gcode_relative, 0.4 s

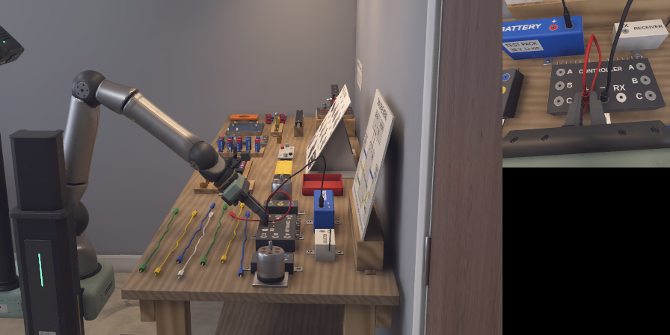R -12 -563 60, 1 -71 -70, -100 -2 0, 10. Base. Camera -1801 -705 670, 96 9 -26, 9 -100 -2

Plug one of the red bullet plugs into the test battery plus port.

G91 G1 X-0.2 Y0.1 Z9.4 A0.0 B0.0 C0.0 S0.3
